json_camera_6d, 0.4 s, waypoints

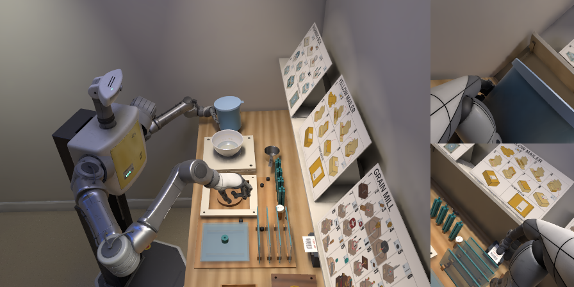R 76 193 1472, 23 73 65, 94 -33 5, 40, tips 14 23 134, 26 79 135, 7 79 135, -11 44 71. L 66 -152 2324, 67 51 -53, -74 45 -50, 104, tips 8 14 130, 25 -122 129, 7 -121 132, -11 -118 130. Base. Camera 1432, -6 -78 -63
{"right": {"position": [0.076, 0.193, 1.472], "rotation": [-0.248, -0.599, 0.761, 0.942, -0.333, 0.046], "gripper": 0.040, "thumb": [0.014, 0.023, 0.134], "index": [0.026, 0.079, 0.135], "middle": [0.007, 0.079, 0.135], "ring": [-0.011, 0.044, 0.071]}, "left": {"position": [0.066, -0.152, 2.324], "rotation": [0.018, -0.730, -0.683, -0.739, 0.450, -0.500], "gripper": 0.104, "thumb": [0.008, 0.014, 0.130], "index": [0.025, -0.122, 0.129], "middle": [0.007, -0.121, 0.132], "ring": [-0.011, -0.118, 0.130]}, "base": [0.000, 0.000, 0.000]}

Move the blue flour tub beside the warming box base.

{"right": {"position": [0.076, 0.194, 1.472], "rotation": [-0.254, -0.600, 0.758, 0.940, -0.339, 0.046], "gripper": 0.041, "thumb": [0.014, 0.024, 0.134], "index": [0.026, 0.079, 0.135], "middle": [0.007, 0.078, 0.135], "ring": [-0.011, 0.044, 0.071]}, "left": {"position": [0.066, -0.136, 2.336], "rotation": [0.076, -0.678, -0.731, -0.740, 0.453, -0.497], "gripper": 0.104, "thumb": [0.001, -0.013, 0.132], "index": [0.024, -0.105, 0.133], "middle": [0.007, -0.103, 0.134], "ring": [-0.010, -0.105, 0.133]}, "base": [0.000, 0.000, 0.000]}
